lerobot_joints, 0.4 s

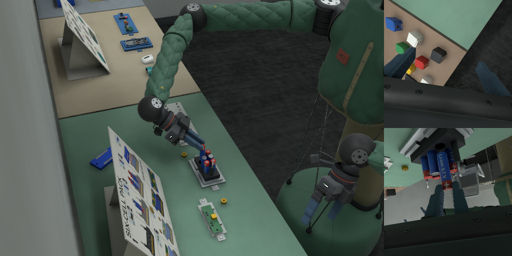R joints 90 29 -102 80 -32 82 81, 782 -3 896, -62 53 -57, -65 -76 0, 17. L joints 69 79 -61 125 70 -85 139, 677 468 975, 41 9 -91, -90 -6 -42, 110. Torso joints 575. Base. Camera 1331 958 1886, -36 -68 -64, -89 46 2
{"right_j1.pos": 90.4, "right_j2.pos": 28.8, "right_j3.pos": -101.7, "right_j4.pos": 79.5, "right_j5.pos": -32.0, "right_j6.pos": 82.3, "right_j7.pos": 81.0, "right_grip.pos": 16, "left_j1.pos": 69.0, "left_j2.pos": 78.9, "left_j3.pos": -61.4, "left_j4.pos": 124.5, "left_j5.pos": 69.8, "left_j6.pos": -84.7, "left_j7.pos": 138.9, "left_grip.pos": 100, "t1.pos": 574.6, "forward.pos": 0.0, "left.pos": 0.0, "turn_left.pos": 0.0}

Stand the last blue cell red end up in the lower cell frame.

{"right_j1.pos": 90.1, "right_j2.pos": 28.7, "right_j3.pos": -101.9, "right_j4.pos": 79.4, "right_j5.pos": -32.3, "right_j6.pos": 82.2, "right_j7.pos": 80.8, "right_grip.pos": 0, "left_j1.pos": 69.0, "left_j2.pos": 78.9, "left_j3.pos": -61.4, "left_j4.pos": 124.5, "left_j5.pos": 69.8, "left_j6.pos": -84.6, "left_j7.pos": 138.9, "left_grip.pos": 100, "t1.pos": 574.6, "forward.pos": 0.0, "left.pos": 0.0, "turn_left.pos": 0.0}
